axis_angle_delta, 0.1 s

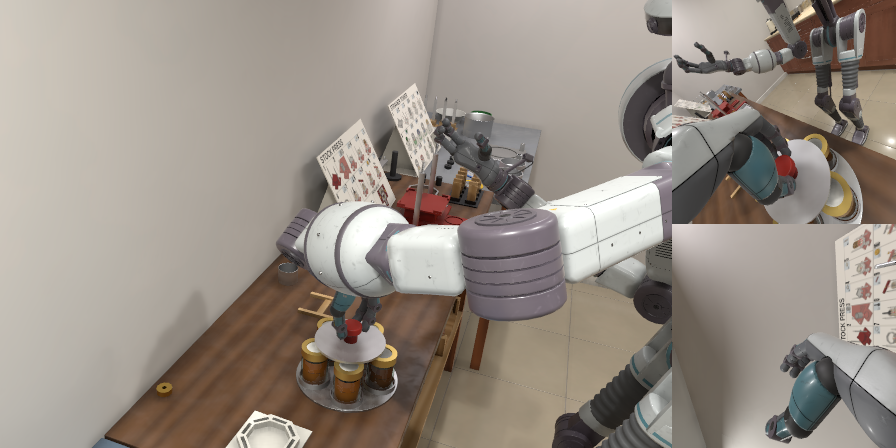R 497 -283 388, 24 66 71, 94 -35 1, 80, tips 21 7 153, 33 108 155, 9 108 155. L 582 284 131, 0 -1 -100, 45 89 -1, 31, tips 21 -33 153, 33 -84 154, 8 -84 154. Base. Camera 307 1305 862, 27 -86 -43, -94 -33 7

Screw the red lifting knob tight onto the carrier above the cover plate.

right position: 0.0 0.0 0.0; gripper: 8.0; thumb: -0.1 0.0 0.0; index: 0.0 -0.1 0.0; middle: 0.0 0.1 0.0
left position: -0.2 -0.2 -0.2; rotation: 0.04 -0.01 -1.00 14.0; gripper: 1.6; thumb: 0.3 -3.4 -1.2; index: -0.2 1.5 -0.4; middle: 0.0 1.6 -0.6
base: 0.0 0.0 0.0
